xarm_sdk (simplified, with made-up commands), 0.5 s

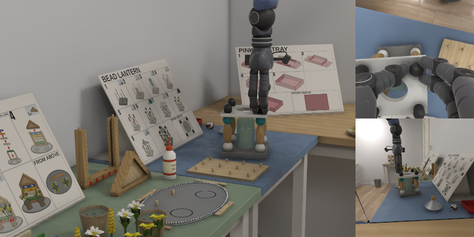R 494 -555 166, 0 1 -100, 32 95 1, 13, tips 0 -19 176, 15 16 178, -15 17 178. Base. Camera 729 1198 538, 1 -97 -23, -100 -1 -2
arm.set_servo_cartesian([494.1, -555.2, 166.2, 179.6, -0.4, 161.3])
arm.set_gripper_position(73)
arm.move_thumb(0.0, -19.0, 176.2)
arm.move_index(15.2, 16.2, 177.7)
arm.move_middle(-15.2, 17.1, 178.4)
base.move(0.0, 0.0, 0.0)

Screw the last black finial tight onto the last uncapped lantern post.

arm.set_servo_cartesian([493.2, -552.3, 165.4, 179.9, -0.4, 106.2])
arm.set_gripper_position(3)
arm.move_thumb(0.0, -5.9, 171.2)
arm.move_index(15.2, 6.3, 173.9)
arm.move_middle(-15.2, 5.0, 174.0)
